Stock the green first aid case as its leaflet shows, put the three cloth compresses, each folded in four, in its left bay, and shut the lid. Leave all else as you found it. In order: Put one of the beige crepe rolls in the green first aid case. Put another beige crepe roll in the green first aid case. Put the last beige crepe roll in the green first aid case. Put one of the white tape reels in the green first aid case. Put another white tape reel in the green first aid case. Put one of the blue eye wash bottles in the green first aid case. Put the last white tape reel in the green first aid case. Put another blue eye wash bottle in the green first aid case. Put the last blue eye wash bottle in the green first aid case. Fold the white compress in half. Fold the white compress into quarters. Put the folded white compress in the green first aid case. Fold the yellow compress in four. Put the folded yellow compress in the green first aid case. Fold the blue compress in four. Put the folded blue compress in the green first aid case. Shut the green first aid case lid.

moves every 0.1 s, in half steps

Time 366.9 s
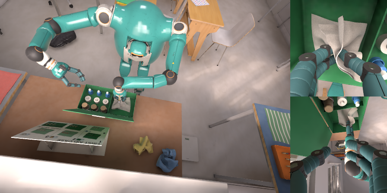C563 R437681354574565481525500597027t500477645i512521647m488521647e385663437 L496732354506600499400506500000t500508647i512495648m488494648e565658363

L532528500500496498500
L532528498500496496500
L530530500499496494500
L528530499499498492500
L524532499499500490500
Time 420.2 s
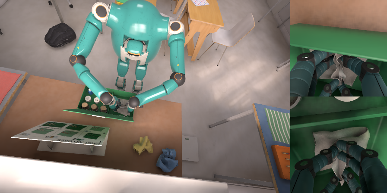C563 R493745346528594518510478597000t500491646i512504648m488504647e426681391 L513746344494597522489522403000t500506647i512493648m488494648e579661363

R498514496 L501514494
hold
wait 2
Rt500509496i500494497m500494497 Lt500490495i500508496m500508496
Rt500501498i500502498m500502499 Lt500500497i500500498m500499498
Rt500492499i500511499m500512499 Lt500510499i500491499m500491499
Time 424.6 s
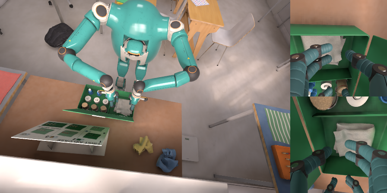C563 R488723342521596484511514598022t500479645i512519646m488519646e413671393 L516724339490599486489485402023t500520646i512481646m488481647e591642362

L500494500
hold
hold
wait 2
B500503500
B501508500
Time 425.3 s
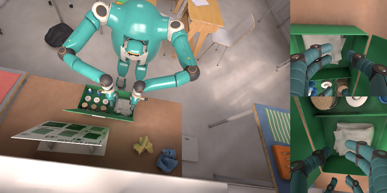C563 R488722342521596484511514598022t500479645i512519646m488519646e413671393 L516724339490599487489486402023t500520646i512481646m488481647e591642362

B502512500
B502516500
B503520500
B503523500
B503526500
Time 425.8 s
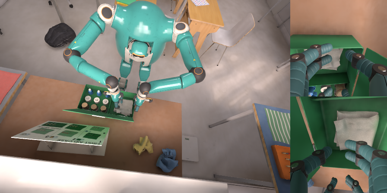C563 R497722340521596484511514598022t500479645i512519646m488519646e422671391 L525724337490599487489486402023t500520646i512481646m488481647e600642360

B504529500
B504531500
B504533500
B505535500
B505537501
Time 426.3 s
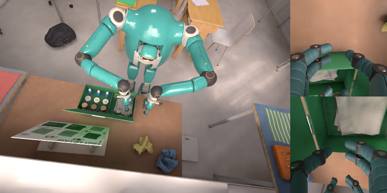C563 R514722336521596484511514598022t500479645i512519646m488519646e439671387 L543724333490599487489486402023t500520646i512481646m488481647e618642356

B505538501
B505538500
B505537500
B504537500
B504536500
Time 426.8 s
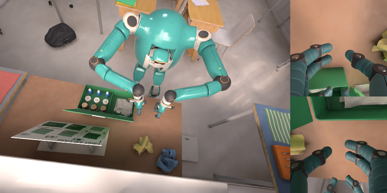C563 R535722331521596484511514598022t500479645i512519646m488519646e460671382 L563724328490599487489486402023t500520646i512481646m488481647e638642351

B505535500
B505533500
B504531500
B503529500
B503526500
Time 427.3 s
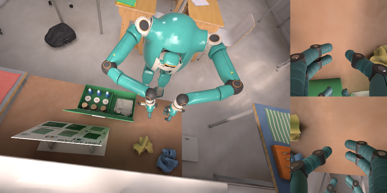C563 R552722327521596484511514598022t500479645i512519646m488519646e477671377 L581724324490599487489486402023t500520646i512481646m488481647e656642347

B503522500
B503518500
B502515500
B501512500
B501508500
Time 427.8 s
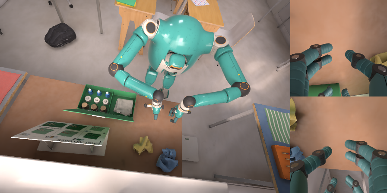C563 R562722325521596484511514598022t500479645i512519646m488519646e487671375 L590724321490599487489486402023t500520646i512481646m488481647e665642345

hold
hold
hold
hold
hold
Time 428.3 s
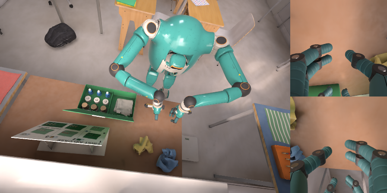C563 R562722324521596484511514598022t500479645i512519646m488519646e487671375 L591724321490599487489486402023t500520646i512481646m488481647e666642345

hold
hold
R495500495500504500500t500497500i500503500m500503500 L499498494500498500500t500502500i500497500m500498500
R488502487500510498500t500489500i500512500m500512500 L499498488500494502500t500511500i500489500m500489500
R479504476498518498500t500482500i500519500m500518500 L495496476498490504500t500513500i500486500m500487500
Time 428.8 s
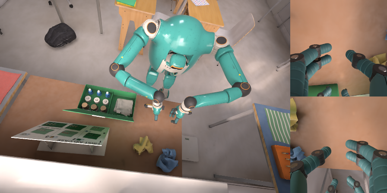C563 R562722323521596483514514598029t500476645i512522647m488522646e487671375 L591723320489599487492486401028t500523646i512478647m488478647e666642345

R472506469498524498500 L492494467496488504500m500489500
R467508462498530496500 L491492459497484506500
R463508458496532496500m500504500 L491492457499482506500
R463508456496532496500 L491492457499482506500
R463508456496534496500 L491492457497482506500
